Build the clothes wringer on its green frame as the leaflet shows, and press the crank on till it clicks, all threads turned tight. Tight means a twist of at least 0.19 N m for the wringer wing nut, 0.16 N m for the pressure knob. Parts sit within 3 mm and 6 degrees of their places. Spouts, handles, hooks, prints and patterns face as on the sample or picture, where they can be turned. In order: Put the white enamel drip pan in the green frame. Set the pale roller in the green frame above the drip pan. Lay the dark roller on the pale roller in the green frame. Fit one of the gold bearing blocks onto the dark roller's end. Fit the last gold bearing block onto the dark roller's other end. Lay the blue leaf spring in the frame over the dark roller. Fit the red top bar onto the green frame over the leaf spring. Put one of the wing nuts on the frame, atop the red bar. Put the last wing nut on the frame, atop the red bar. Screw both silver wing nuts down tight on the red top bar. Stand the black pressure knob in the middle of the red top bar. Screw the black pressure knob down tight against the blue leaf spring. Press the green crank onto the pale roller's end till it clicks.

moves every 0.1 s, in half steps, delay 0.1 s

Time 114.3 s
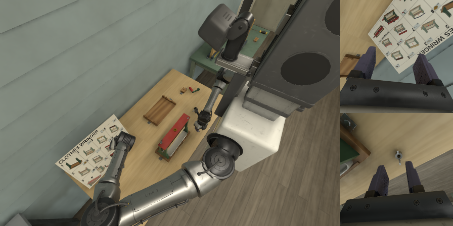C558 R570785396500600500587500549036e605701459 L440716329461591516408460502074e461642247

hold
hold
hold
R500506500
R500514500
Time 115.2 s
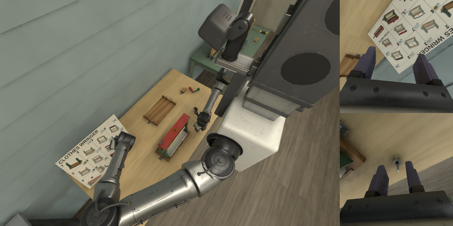C558 R570791397501600500587499550036e605702457 L440716329461591516408460502074e461642247

R501534502e492510491
R500526500500500500464
R498518501
R500510500
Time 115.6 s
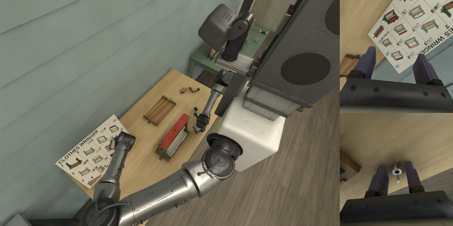C558 R570798397501600500587499550036e604705455 L440716329461591516408460502074e461642247

R500504500
hold
hold
hold
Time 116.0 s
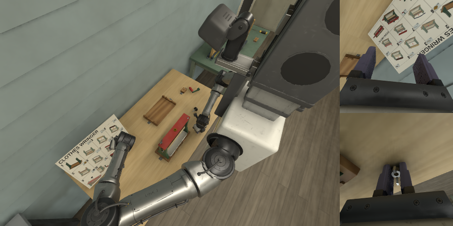C558 R571799397501600500587499550016e604705455 L440716329461591516408460502074e461642247

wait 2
R500496500 L508502502499500498470
R500490500 L520506506498502497500
R500478500 L539512514496504493500
R497466499500498500500 L554516519494504490500
R492446495500492500500 L572522526492506486500
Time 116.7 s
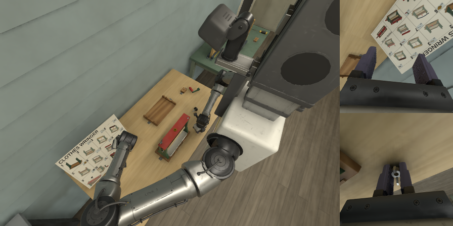C558 R571797397501600500587499550016e604705455 L444717331463592515407463503068e460642249

R486430492500488500500e487476522 L587526531492506484500
R479414485500482500500e477474524 L597530532490506480500
R474404481500476500500e469474522 L601530535490508480500
R472398477500470500500e462476518 L602530534490508480500
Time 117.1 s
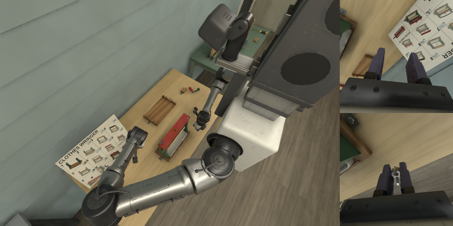C558 R568783395501600500583499556016e602700459 L461722336474596511404473509044e457646258

R469396477500468500500e453476515 L602530534490508480500
R465396474500468500500e445478510 L600528533490506480500
R463398474500468500500e438478505 L594526532490506480500
R459402476500468500500e431478502 L582522527492506484500
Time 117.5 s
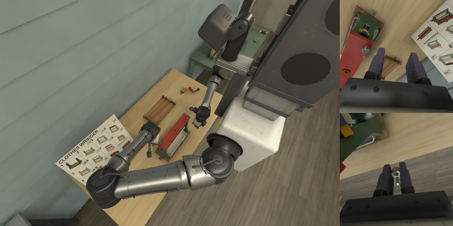C558 R562761391500600500568500573016e593695463 L482728343488599505402488516044e454652273

R454410479500468500500e426474498 L565520521494506487500
R448422487502468499500e427470500 L544514515496504490500
R442436498502470499500e434464503 L527508509499502494500
R446454514500470500500e456456513 L512502504
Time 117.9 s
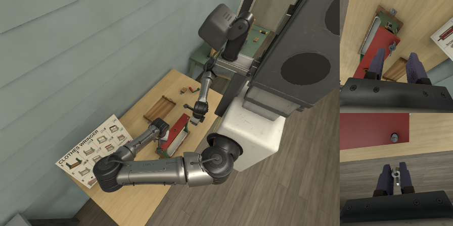C558 R553743387500600501550499587016e579690463 L496732348498600500402498520044e454658285

R455472530500472500500e479454520 L505500501499500498500
R472490538500478500500
R483504538500484500500
R494514529500490500500
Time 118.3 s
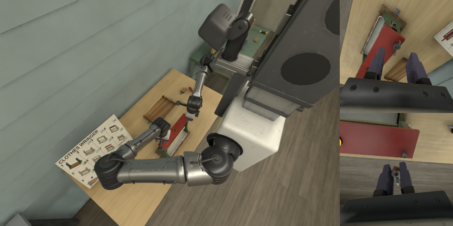C558 R543736392500600501532499595016e573681466 L497733349499600500402499520044e454658286

R499518522500494500500
R501516509
R502514503
R500508500
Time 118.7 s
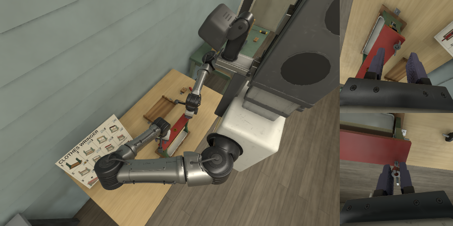C558 R543739396500600501527499596016e577679469 L497733349499600500402500520044e454658286

hold
hold
hold
R500502500
hold
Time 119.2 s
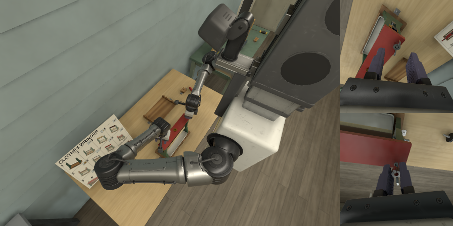C558 R543740396500600501527499596016e577680468 L497733349499600500402500520044e454658286

R500506500500498500500
R500506500
R500508500
R502510499
